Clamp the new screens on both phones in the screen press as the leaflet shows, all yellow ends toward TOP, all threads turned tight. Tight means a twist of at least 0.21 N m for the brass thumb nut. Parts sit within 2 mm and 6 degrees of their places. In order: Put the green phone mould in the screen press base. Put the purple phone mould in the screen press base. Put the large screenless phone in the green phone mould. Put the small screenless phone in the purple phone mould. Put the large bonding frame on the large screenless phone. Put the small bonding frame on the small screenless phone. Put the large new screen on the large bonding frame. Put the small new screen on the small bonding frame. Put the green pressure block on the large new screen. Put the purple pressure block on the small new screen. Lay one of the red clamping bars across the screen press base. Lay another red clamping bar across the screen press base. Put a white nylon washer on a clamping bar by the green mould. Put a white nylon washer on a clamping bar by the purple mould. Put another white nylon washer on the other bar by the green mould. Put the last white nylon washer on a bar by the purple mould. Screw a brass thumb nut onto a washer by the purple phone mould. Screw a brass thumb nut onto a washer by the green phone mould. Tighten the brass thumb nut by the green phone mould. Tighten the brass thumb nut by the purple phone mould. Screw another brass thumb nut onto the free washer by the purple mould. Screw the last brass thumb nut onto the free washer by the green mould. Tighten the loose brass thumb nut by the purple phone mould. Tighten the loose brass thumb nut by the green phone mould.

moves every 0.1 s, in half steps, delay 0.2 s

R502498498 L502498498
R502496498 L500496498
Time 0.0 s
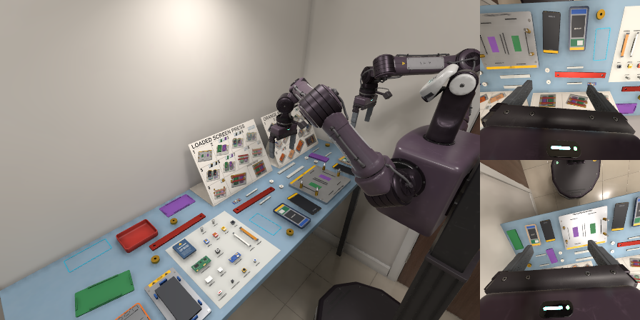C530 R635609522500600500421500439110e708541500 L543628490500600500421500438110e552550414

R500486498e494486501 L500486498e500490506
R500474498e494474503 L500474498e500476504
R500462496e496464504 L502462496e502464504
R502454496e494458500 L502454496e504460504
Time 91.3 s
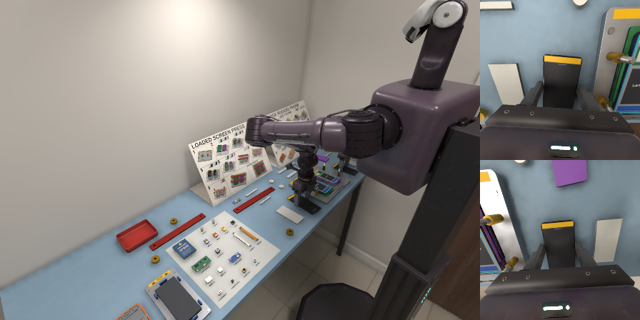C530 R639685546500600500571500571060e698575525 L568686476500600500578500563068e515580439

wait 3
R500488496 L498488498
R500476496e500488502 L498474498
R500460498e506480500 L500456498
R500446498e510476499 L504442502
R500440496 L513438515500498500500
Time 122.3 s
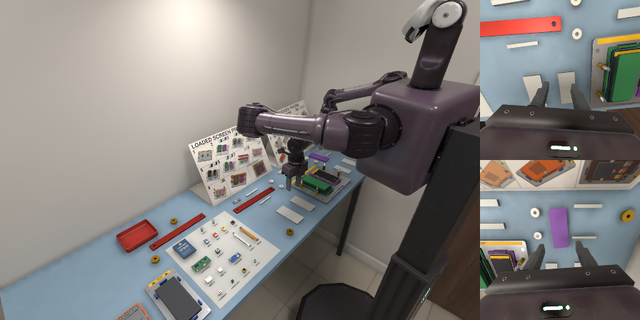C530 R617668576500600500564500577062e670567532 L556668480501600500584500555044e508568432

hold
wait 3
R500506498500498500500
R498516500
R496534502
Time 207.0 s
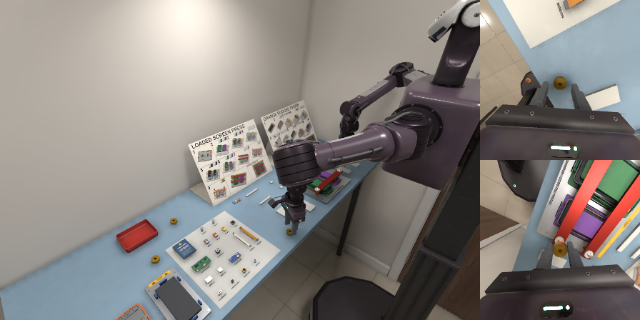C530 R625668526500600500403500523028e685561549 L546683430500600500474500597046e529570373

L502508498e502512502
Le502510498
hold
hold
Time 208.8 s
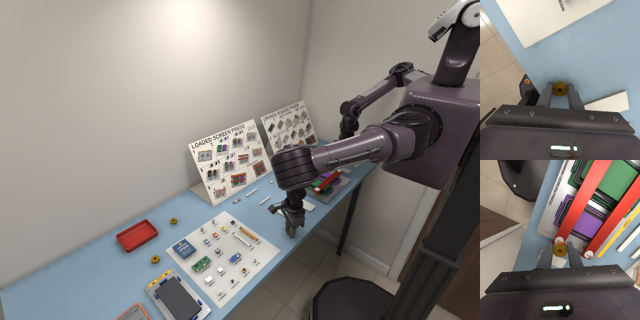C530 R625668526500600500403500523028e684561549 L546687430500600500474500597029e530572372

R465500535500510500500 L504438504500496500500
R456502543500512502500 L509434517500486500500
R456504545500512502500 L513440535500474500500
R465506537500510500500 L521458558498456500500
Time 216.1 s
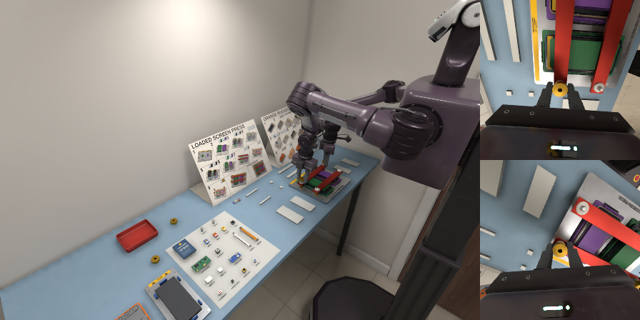C530 R611673541501600500460501408027e680580547 L572674502500600500553500415029e550556448

R496500496500588502500 L500500498500588500500e502502502
R496500498500568502511 L500500498500568500510
R498500498500538500500 L500500498500538500509
R498500498500512500500 L500500498500512500500
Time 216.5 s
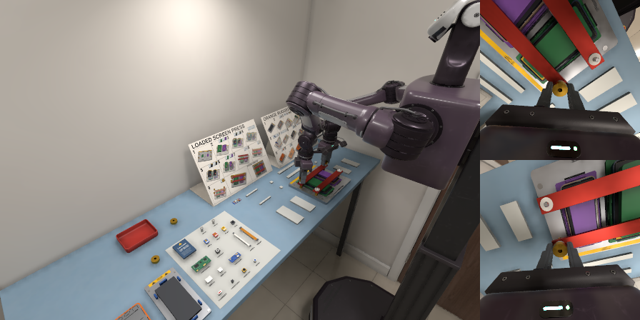C530 R611673540500600500412500453027e680581547 L572674502500600500488500401029e550555448

hold
R498498496500496502500 L500500498500496500500
R500498496500472502500 L500498496500472500500
R502498496500444500500 L500498496500444500500
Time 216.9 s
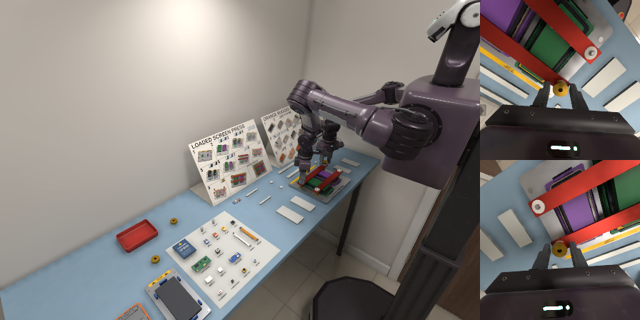C530 R610674540500600500409500457038e680581547 L572674502500600500484500401038e551555449

R500496498500418500500e488484503 L500498496502418500500
R498498498500400500500 L500500496500400500500
R498498498502394500500 L500500496500394500500
R500498498502392500500 L500498498500394500500
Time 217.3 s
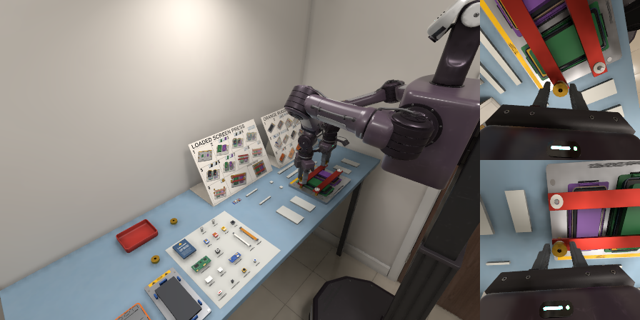C530 R610674540500600500449500414038e679579547 L572674502500600500541500409038e547561446

R502498498500392500500e488482503 L500498498500392500500
R502498496500392500500 L500500496500392500500
R500498498500392500500 L500500496500392500500
R498498498500394500500 L500498498500392500500
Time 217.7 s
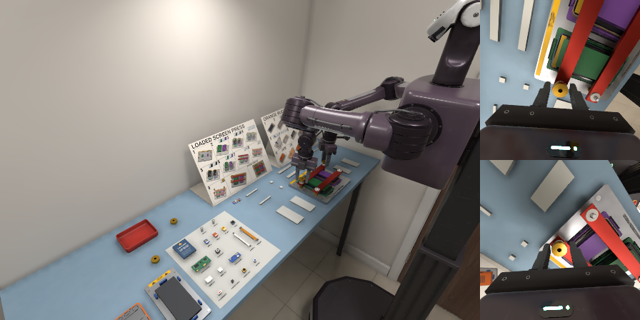C530 R611674541500600500529500404038e678575548 L572674502500600500595499469038e544569443

R500498498500392500500e486482501 L500498498500392500500
R502498498502392500500 L500498496500394502500
R500498498502392500500 L500500496500392502500
R500498496500392500500e484484501 L500500496500392500500
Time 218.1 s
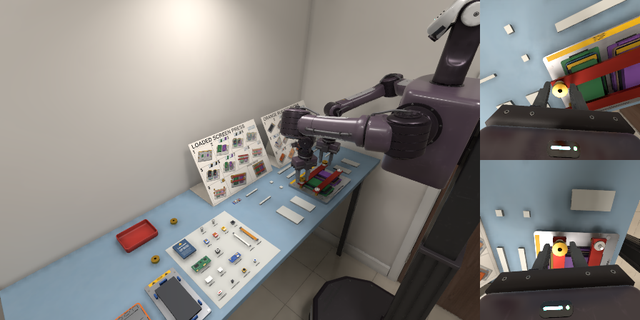C530 R610674541500600500590500457038e676571548 L572674502500600500587500549038e544575440

R498498496500392500500 L500498498500392500500e502520498
R500498496500392500500 L500498498500392500500e502506502
R500498498500392500500e486478501 L500498498500392500500e503498506
R500498498500392500500 L500498496500392500500e502500502
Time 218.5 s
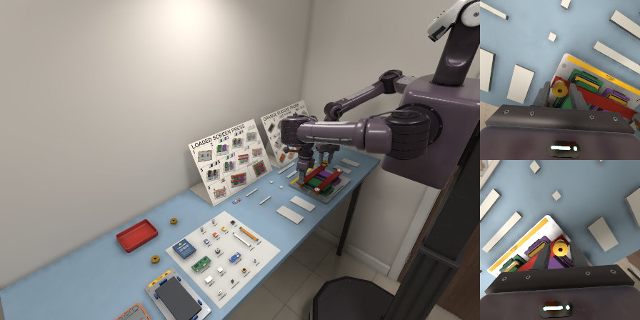C530 R610674540500600500593500538038e674568548 L572674502500600500522500598038e543580439

R500498498500392500500 L500498496500392500500e502502502
R500498498500392500500 L500500496500394500500e502506500
R502498498500394500500e494494500 L500498498500394500500e502498502
R500498496500394500500 L500498498500392500500e504502504
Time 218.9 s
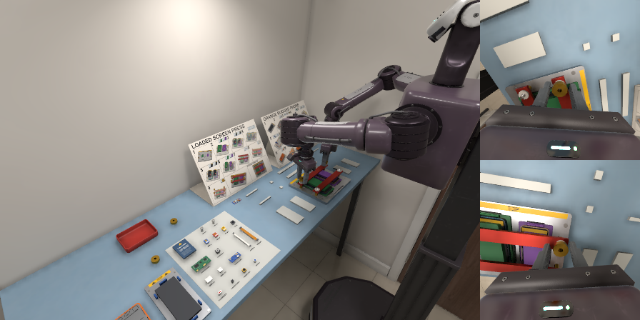C530 R610674541500600500534500594038e671562548 L572674502500600500443500582038e543580439

R502498496500392500500e498504500 L502498498500392500500e504500504
R500498498500392500500 L502500496500392500500e502500502
R500500498500392500500e494502500 L500498496500392500500e502498504
R498498498500394500500 L500498496500396500500
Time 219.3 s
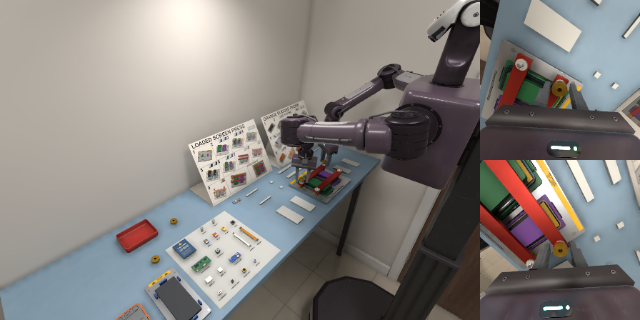C530 R611674541500600500454500589038e671562548 L572674502500600500401500513038e543580439

R502498498500410500500 L500498498500410500500
R500498498500432500480 L498500496500430500480
R500498496500462500500 L500500496500462500500
L500500496
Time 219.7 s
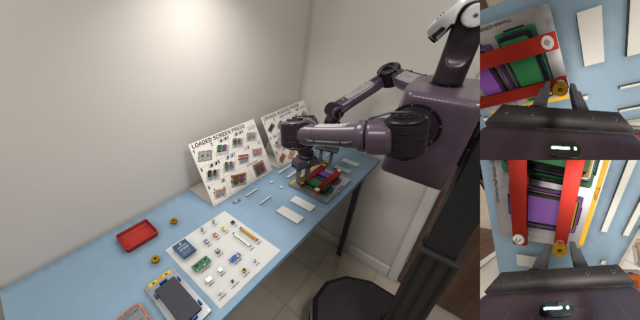C530 R610674541500600500408500540038e670560548 L572674502500600500415500447038e543583438

hold
hold
hold
hold
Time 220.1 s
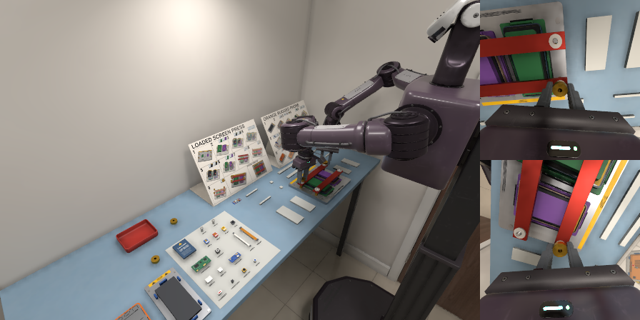C530 R611674541500600500406500535027e670560548 L572674502500600499418500443029e544583438

hold
R500498498500528500500 L500498498502528500500e501486508
R500498498500558500500 L500498498502558500500
R500498498500582500500 L500498498500582500500
R500498498500600500500 L500498498500598500500
R500498498500606500500 L500498498500606500500
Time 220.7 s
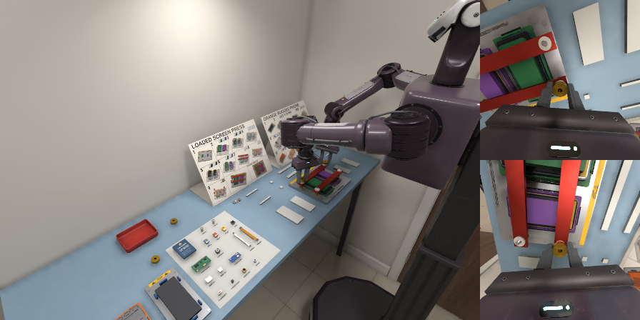C530 R610674541500600500427500568027e672562548 L572674502500600500402500479029e543580439

R500498498500606500500 L500498498502608500500e501468510
R500498498500606500500 L500498498502606500500
R500498498500608500500 L500498498500606500500
R500498496500608500500 L500498498500608500500e509466515
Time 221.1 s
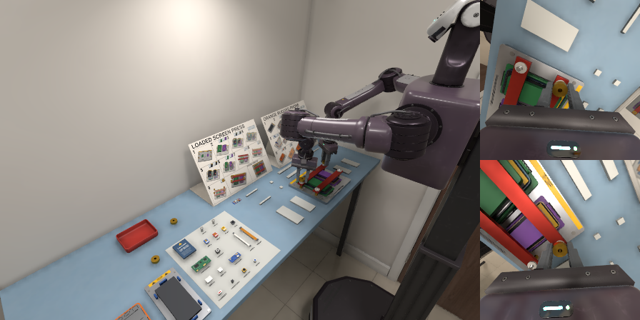C530 R610674541500600500500500600027e675568548 L572674502500600500418500557029e544574441

R500498496500606500500 L498498498500608500500
R500498496500606500500 L498498498500606500500
R500498496500608500500 L498498498502606500500
R500498496500608500500 L498498498502608500500
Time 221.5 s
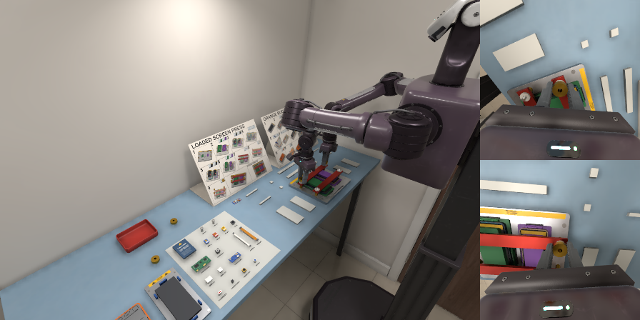C530 R610674541500600500574500568027e677572548 L572674502500600499486501599029e545567444

R500498496500606500500e498514498 L498498498502608500500e519464518
R500498496500606500500 L500498500502606500500
R498498496500608500500 L500498500502606500500
R498498496500608500500 L500498500502608500500e513486511
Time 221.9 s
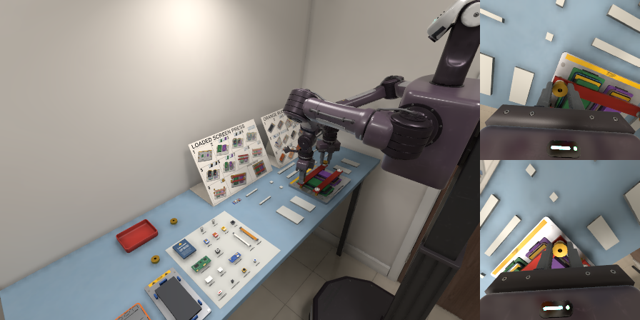C530 R611674541500600500600500502027e678575548 L572674502501600499556500583029e547561446

R498498496500606500500 L500498500502608500500e502500502
R498498496500606500500 L500498500502606500500e502504502
R498498496500608500500 L500498500502606500500e502502502
R498498496500608500500e496508498 L500498500502606500500e502500500
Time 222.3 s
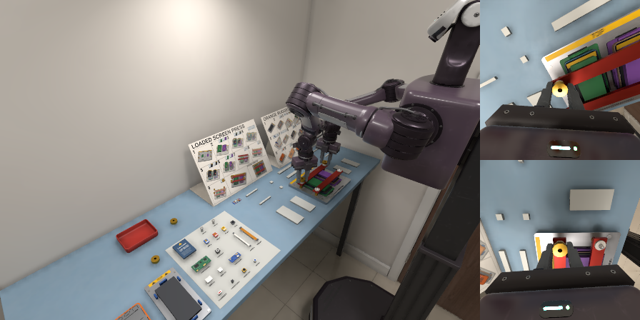C530 R611674541500600500561500421027e679579547 L572674502500600499600500505029e550557448

R498498496500606500500e492496501 L500498498502606500500e500504500
R498498496500606500500 L500498498500608500500e502504502
R496498498500608500500e496506498 L500498498500608500500e506502502
R498498498500608500500e494498500 L500498498500606498500e504500502
